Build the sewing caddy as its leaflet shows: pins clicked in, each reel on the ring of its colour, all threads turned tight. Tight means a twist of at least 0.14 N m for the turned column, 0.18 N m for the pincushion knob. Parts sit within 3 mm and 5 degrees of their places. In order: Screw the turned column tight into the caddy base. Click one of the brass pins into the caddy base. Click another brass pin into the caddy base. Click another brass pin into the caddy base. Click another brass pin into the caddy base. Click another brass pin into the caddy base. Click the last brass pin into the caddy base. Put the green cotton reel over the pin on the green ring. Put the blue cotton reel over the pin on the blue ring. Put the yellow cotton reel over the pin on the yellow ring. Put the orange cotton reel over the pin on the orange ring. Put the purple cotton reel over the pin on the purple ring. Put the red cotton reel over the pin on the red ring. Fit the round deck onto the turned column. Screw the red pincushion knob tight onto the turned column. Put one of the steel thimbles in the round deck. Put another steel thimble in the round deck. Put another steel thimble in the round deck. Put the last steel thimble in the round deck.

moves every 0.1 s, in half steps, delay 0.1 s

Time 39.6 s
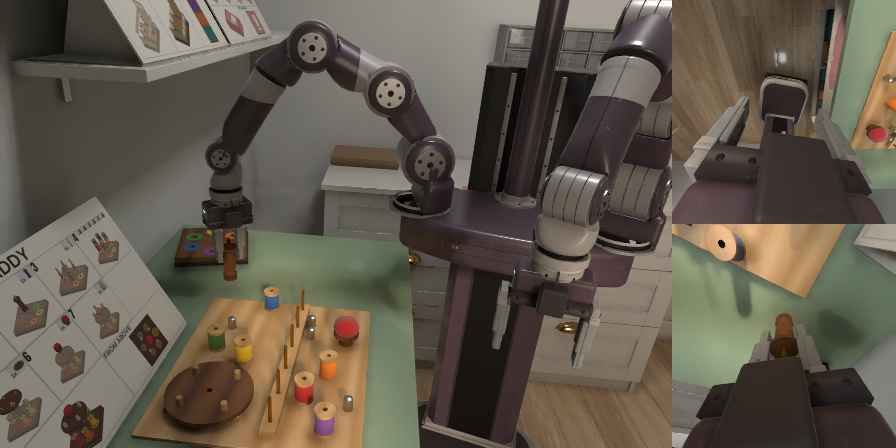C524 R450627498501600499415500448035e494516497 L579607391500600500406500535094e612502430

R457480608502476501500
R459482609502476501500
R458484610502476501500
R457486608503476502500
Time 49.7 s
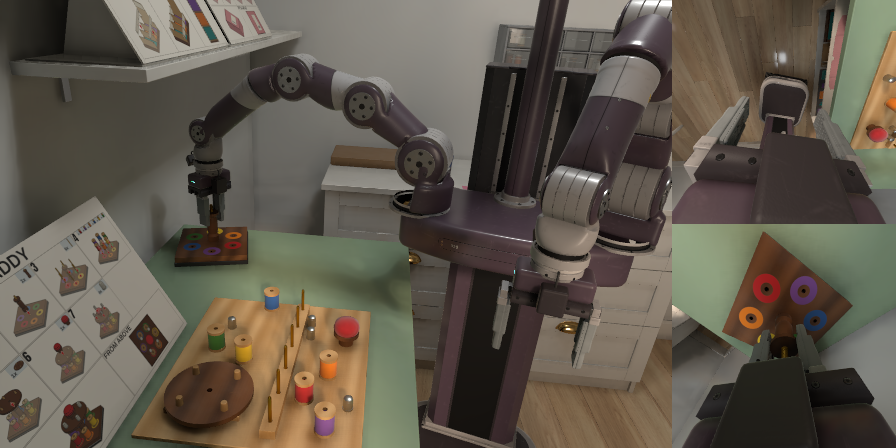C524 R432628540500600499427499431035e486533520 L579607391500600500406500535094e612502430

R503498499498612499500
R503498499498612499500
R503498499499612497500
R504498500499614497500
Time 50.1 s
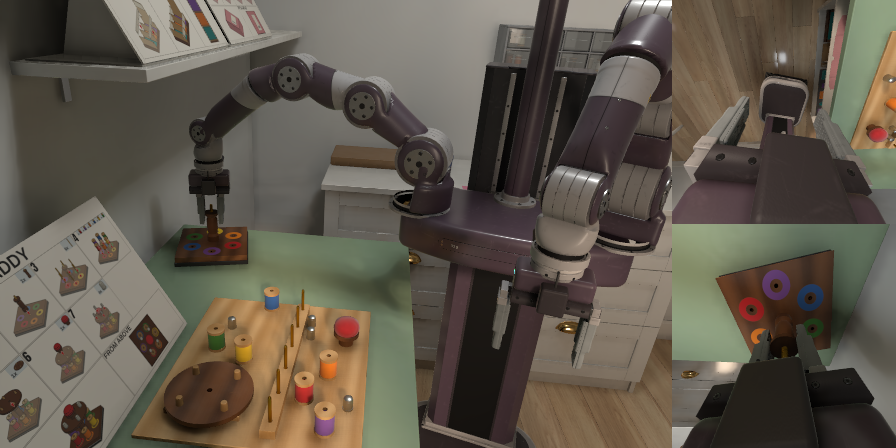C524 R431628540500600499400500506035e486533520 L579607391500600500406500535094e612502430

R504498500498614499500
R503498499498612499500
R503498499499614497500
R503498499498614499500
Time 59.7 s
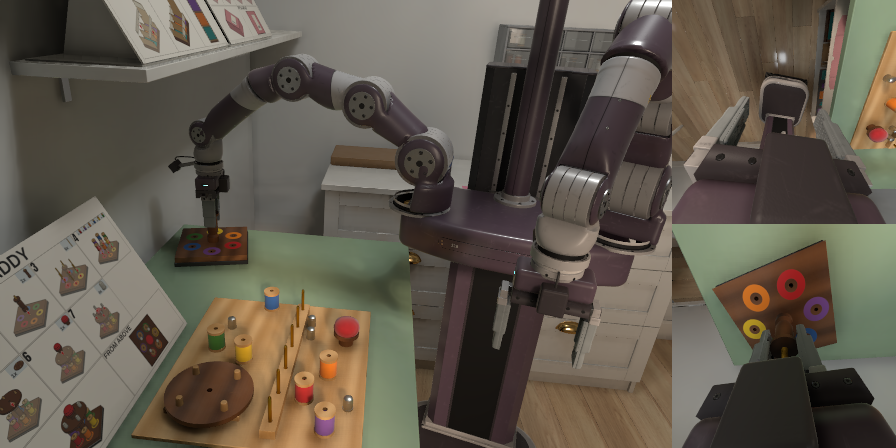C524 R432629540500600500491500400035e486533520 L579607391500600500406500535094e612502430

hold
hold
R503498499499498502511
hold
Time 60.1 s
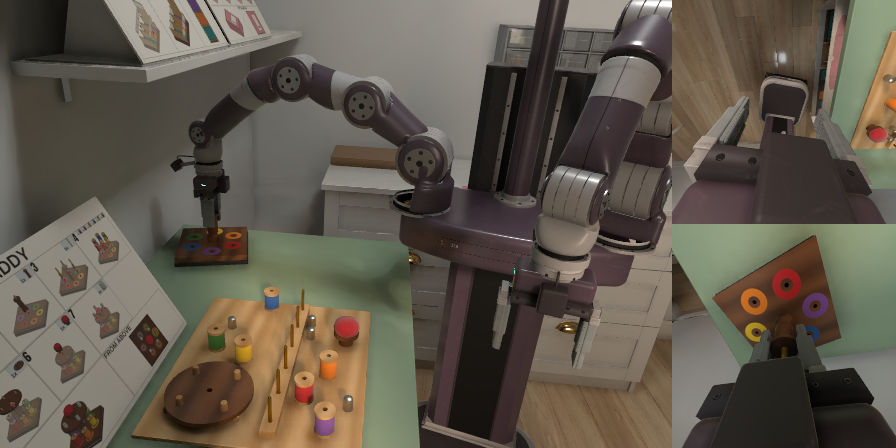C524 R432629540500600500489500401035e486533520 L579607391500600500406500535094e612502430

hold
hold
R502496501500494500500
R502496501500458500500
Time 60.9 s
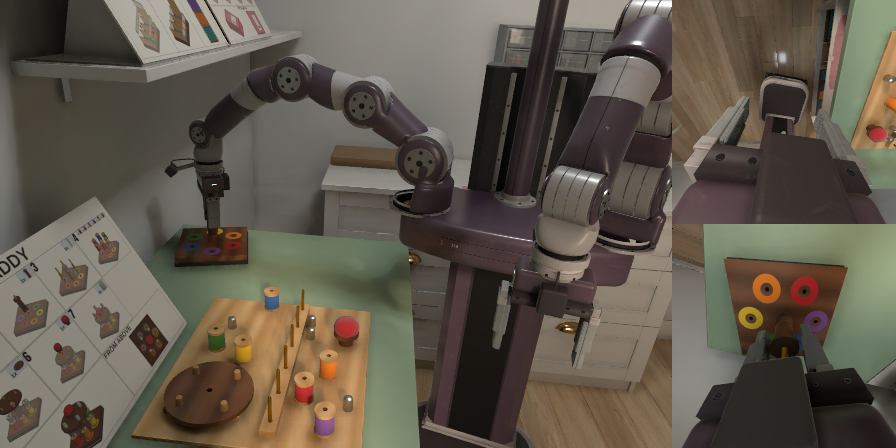C524 R432629540500600499557499418046e486533520 L579607391500600500406500535094e612502430

R502498501499386502500
R502498501502386501500
R503498499502388501500
R503498499500388500500
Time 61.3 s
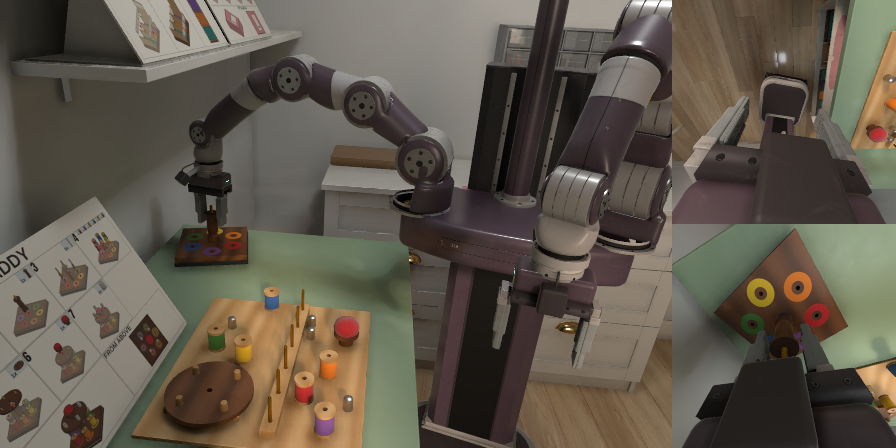C524 R432629540500600500599500488046e486533520 L579607391500600500406500535094e612502430

R502498501500388500500
R502498501499386502500
R503498499499386502500
R503496499502388501500
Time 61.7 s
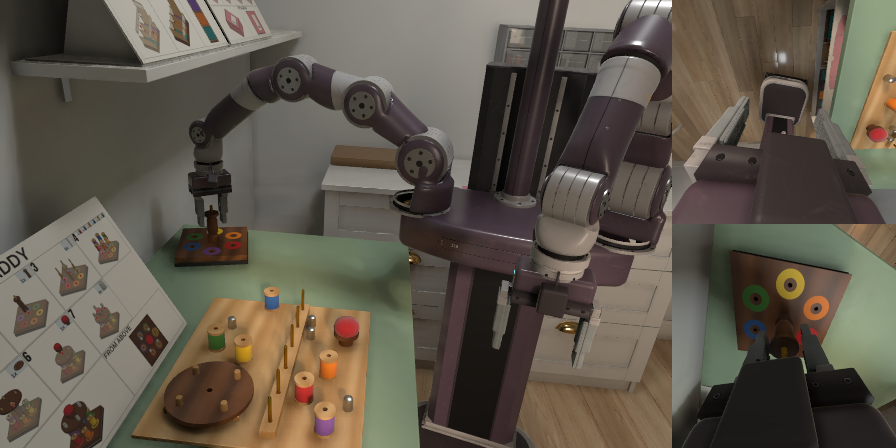C524 R432629540500600499576501565046e486533520 L579607391500600500406500535094e612502430

R502496501502388501500
R502498501500386500500
R503500499500386500500
R503498499502388501500
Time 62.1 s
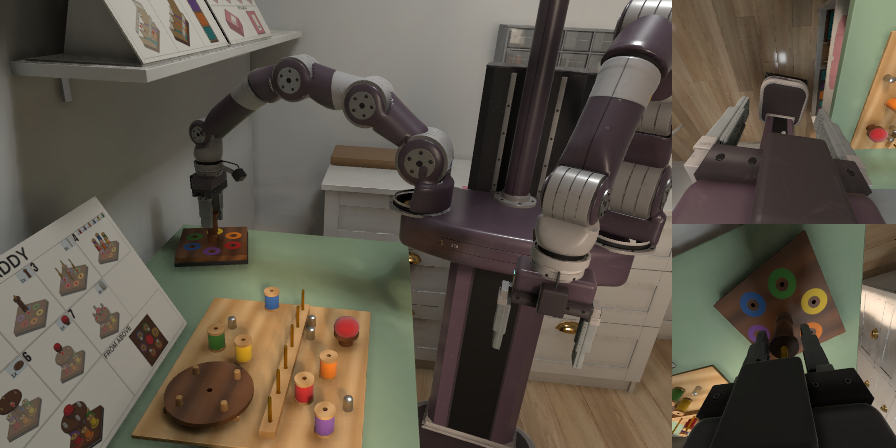C524 R432629540500600499513501599046e486533520 L579607391500600500406500535094e612502430

R502496501502388501500
R502498501500386500500
R503498499500386500500
R503498499499386502500
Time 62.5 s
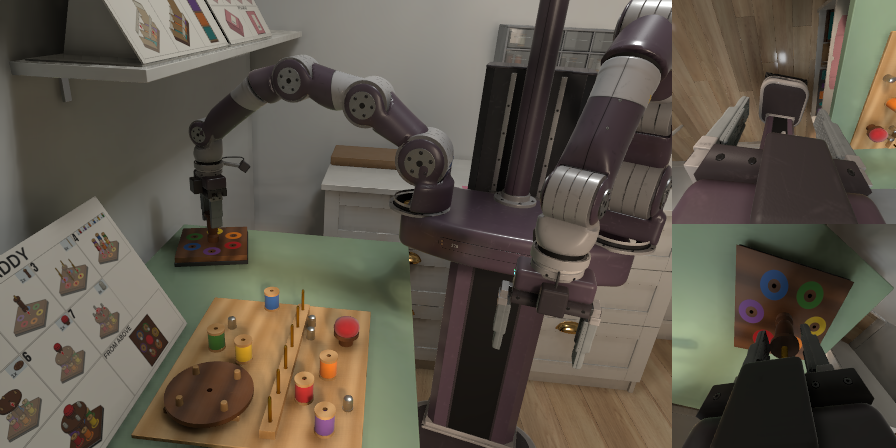C524 R432629540501600499428501569046e486534520 L579607391500600500406500535094e612502430

R501496498501386503500
R502498501502386501500
R502498501502388501500
R502498501500388500500
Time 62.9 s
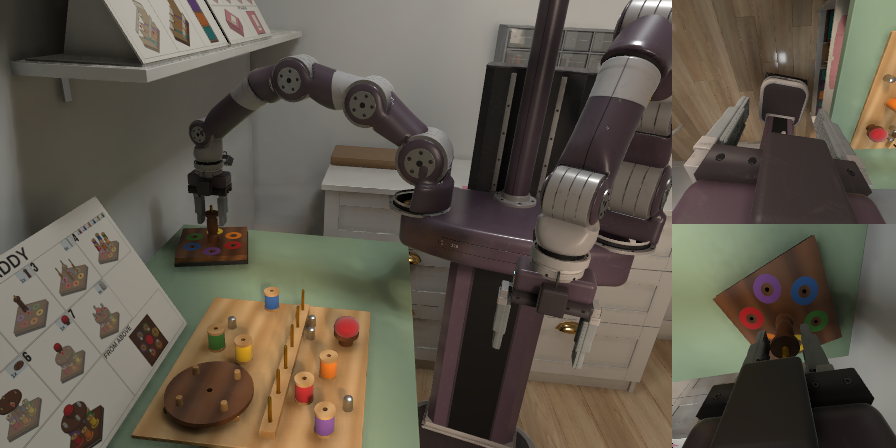C524 R432629540500600500400500493046e486534520 L579607391500600500406500535094e612502430

R503498499499388502500
R503498499499390502500
R503498499502398501500
R502498501502436501500
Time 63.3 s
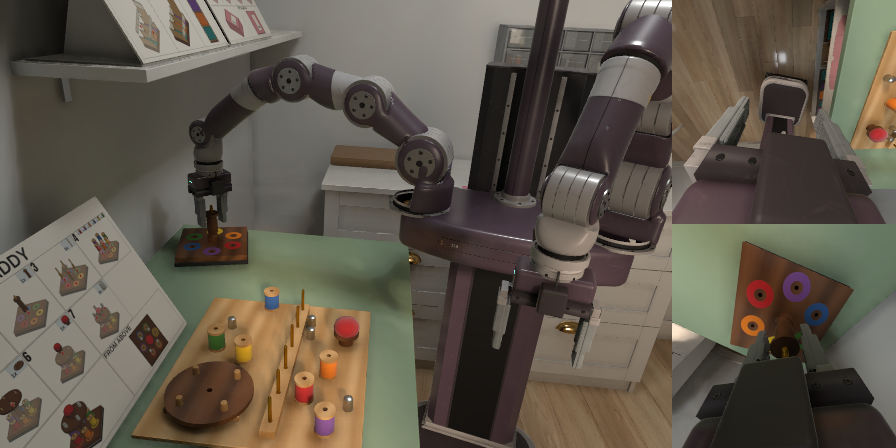C524 R432629540500600499429500430046e486534520 L579607391500600500406500535094e612502430

R502498501500476500500
hold
R503498499500500500460
R503498499499502502460
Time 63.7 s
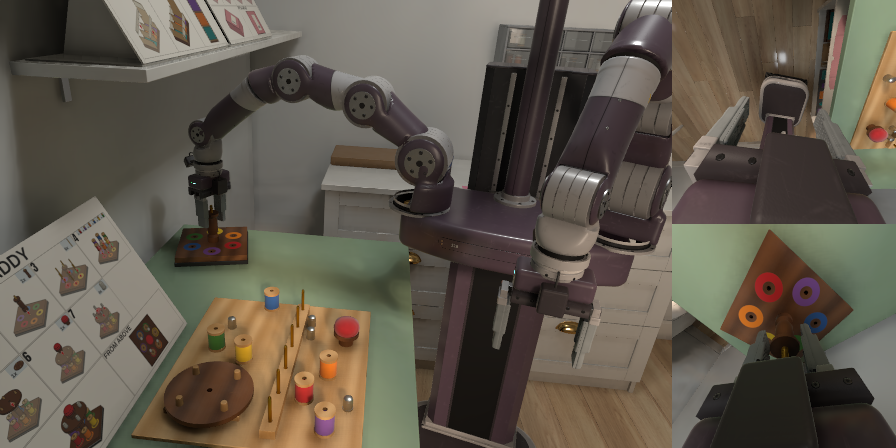C524 R432629540501600500444500417044e486534520 L579607391500600500406500535094e612502430

R503498499499502502460
R503498499500500500490
R503498499500506500490
R503498499500544500490
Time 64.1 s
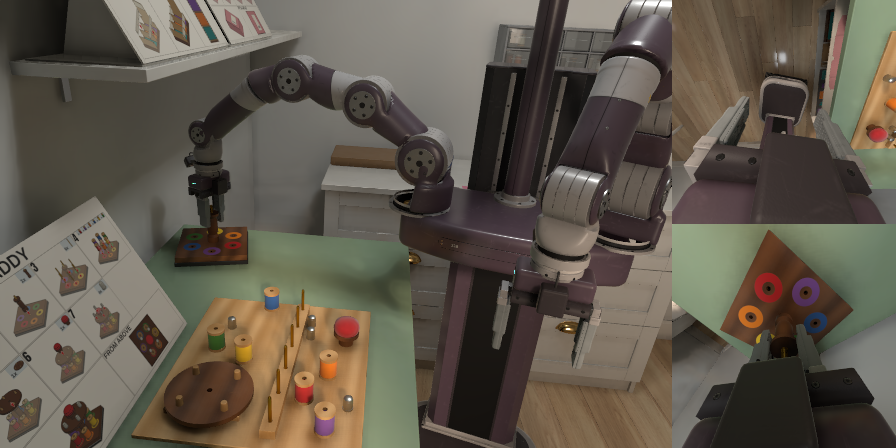C524 R432629540500600500442500418035e486534520 L579607391500600500406500535094e612502430

R503498499500584500500
R503498499500606500500
R503498499498612499500
R503498499498612499500
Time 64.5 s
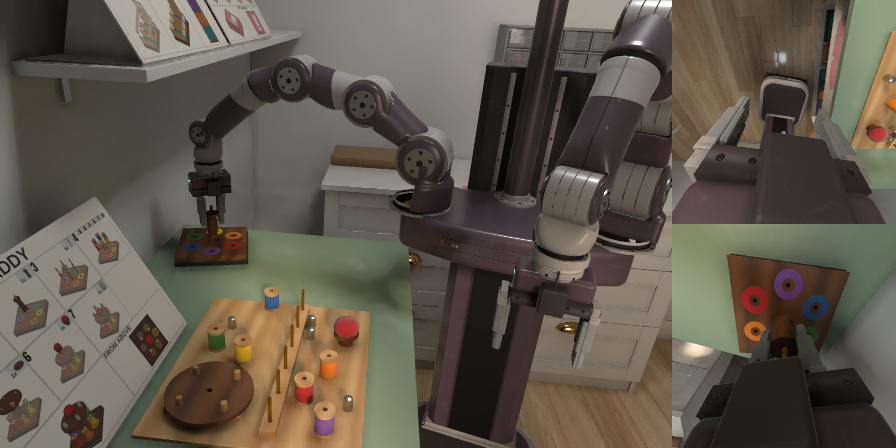C524 R432629540500600499403500475035e486534520 L579607391500600500406500535094e612502430

R503498499500612500500
R503498499500614500500
R503498499498614499500
R503498499498614499500
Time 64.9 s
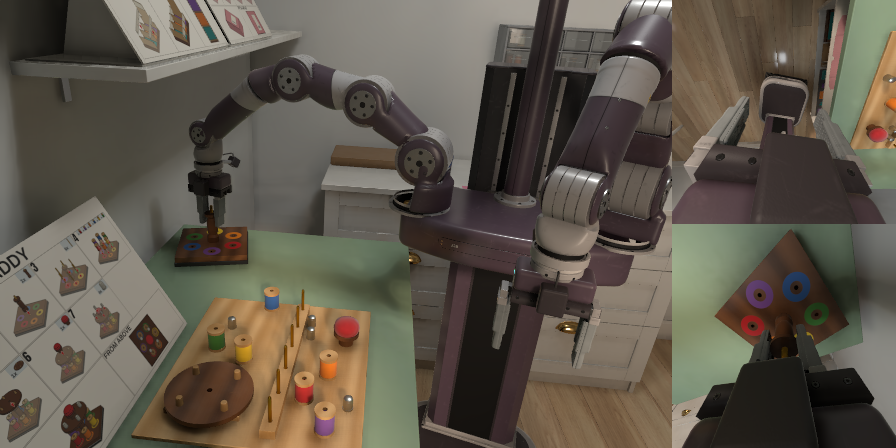C524 R431629540500600500416500555035e486533520 L579607391500600500406500535094e612502430

R504498500498614499500
R504498500498614499500
R503498499498614499500
R503498499498614499500
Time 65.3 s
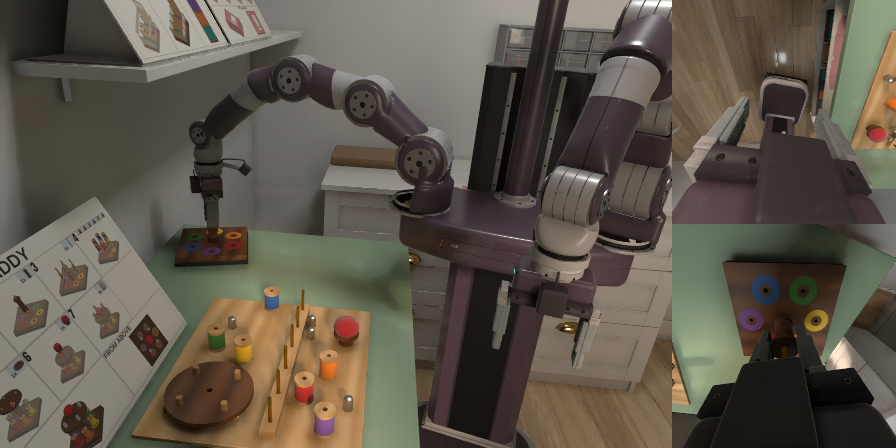C524 R431629540500600500475500597035e486533520 L579607391500600500406500535094e612502430

R503498499498612499500
R503498499497612501500
R503498499497614501500
R503498499497614501500
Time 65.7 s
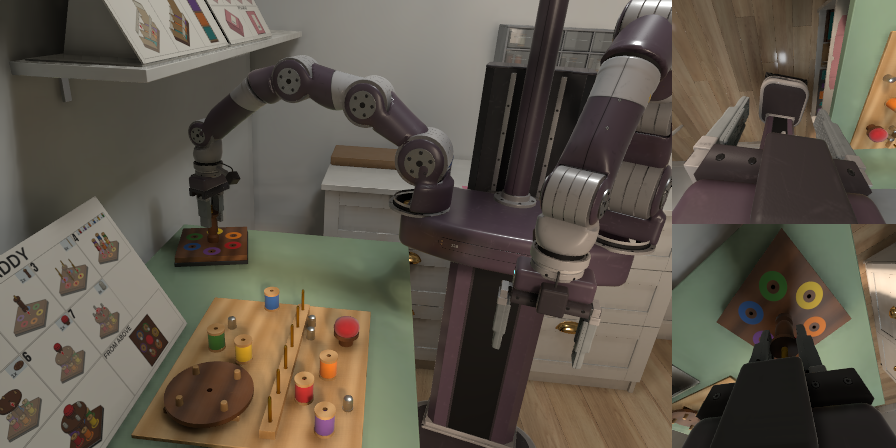C524 R431629540500600500563499578035e486534519 L579607391500600500406500535094e612502430

R503498499497614501500
R503498499497614501500
R503498499499614502500
R503498499500614500500
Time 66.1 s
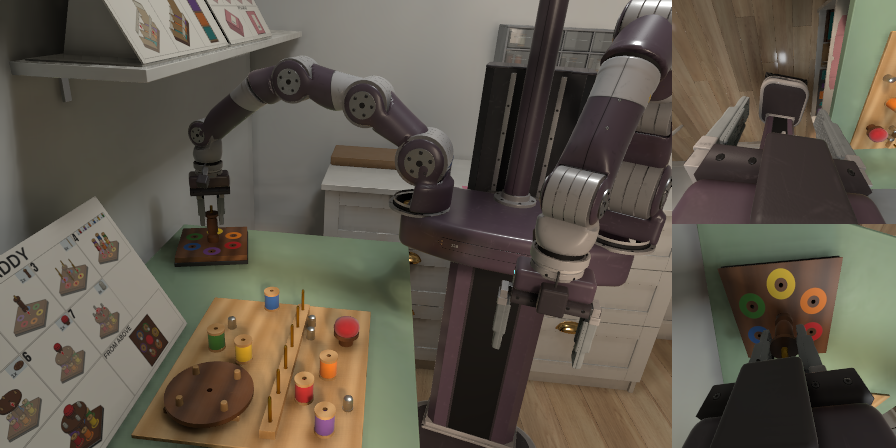C524 R432629540501600499600499506035e486534520 L579607391500600500406500535094e612502430

R503498499500614500500
R503498499500612500500
R503498499500612500500
R503498499500612500500
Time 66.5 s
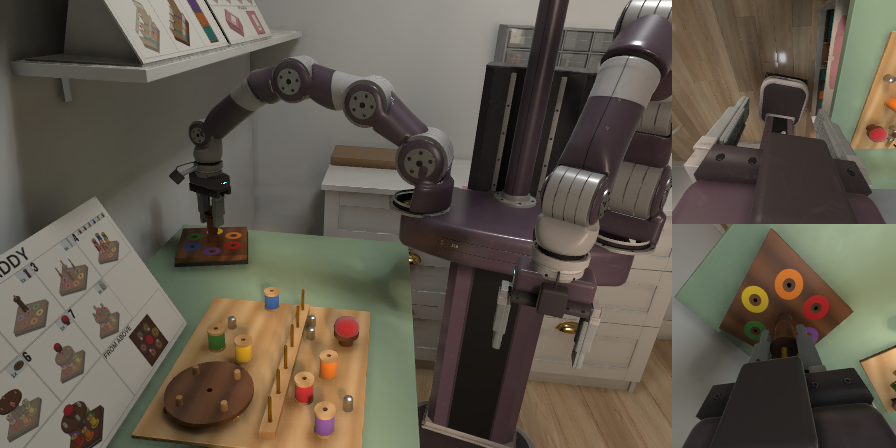C524 R432629540500600500578499438035e486534520 L579607391500600500406500535094e612502430

R503498499498614499500
R503498499498612499500
R503498499498602499500
R503498499498564499500
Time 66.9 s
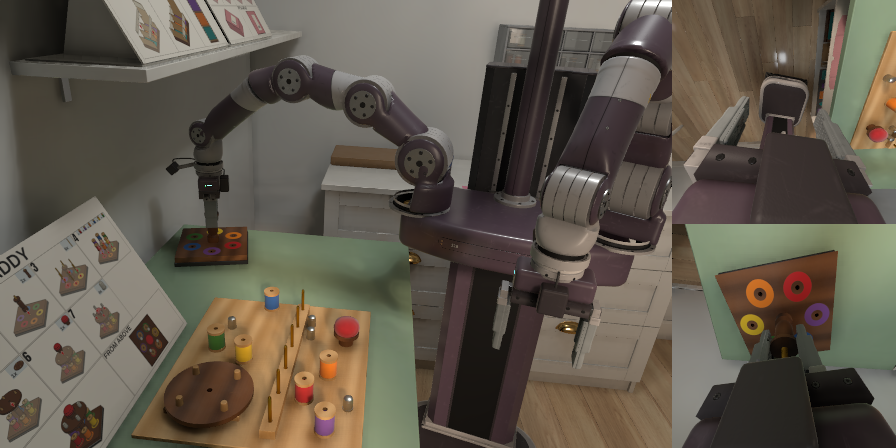C524 R432629540500600500500500400035e486534520 L579607391500600500406500535094e612502430

R503498499500524500500
hold
hold
R503498499500500500511
hold
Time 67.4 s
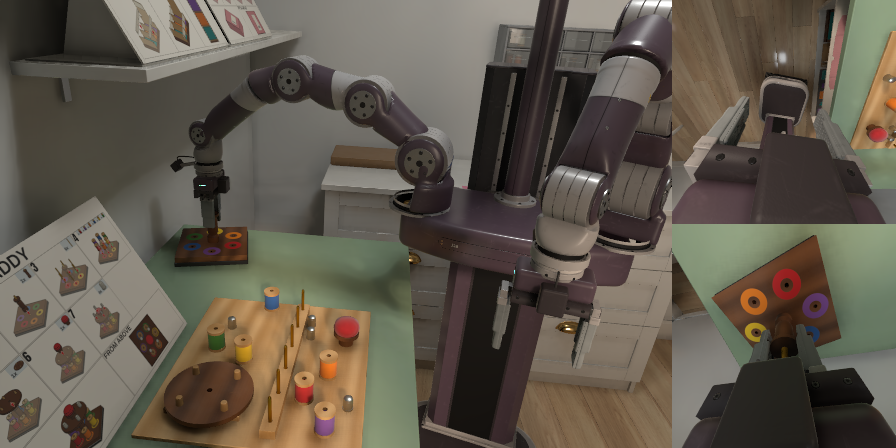C524 R432629540500600500489500401035e486534520 L579607391500600500406500535094e612502430

hold
hold
R502496501499492502500
R502496501499458502500
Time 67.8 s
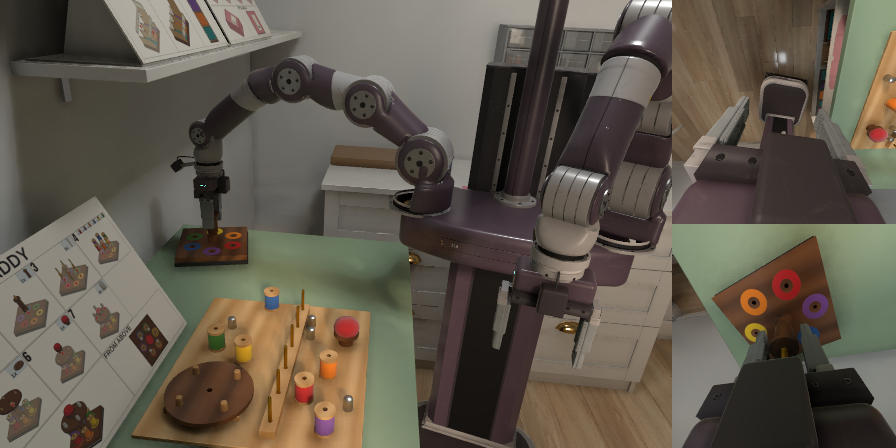C524 R432629540500600500489500401046e486534520 L579607391500600500406500535094e612502430

R502498501500420500500
R502498501500398500500
R503498499500390500500
R503498499501386503500
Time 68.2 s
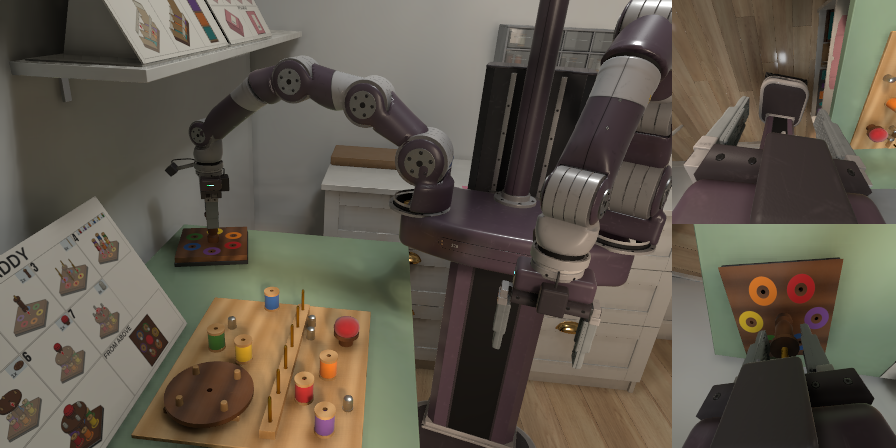C524 R432629540500600499547499412046e486534520 L579607391500600500406500535094e612502430

R503498499501386503500
R502498501500388500500
R502498501500388500500
R502498501500386500500
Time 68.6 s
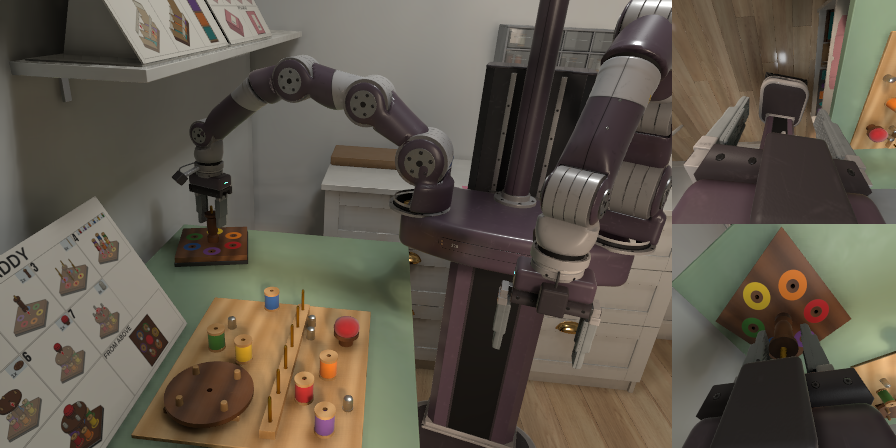C524 R432629540500600499594500465046e486534520 L579607391500600500406500535094e612502430

R503496499500386500500
R503496499500386500500
R503498499499386502500
R502498501499386502500
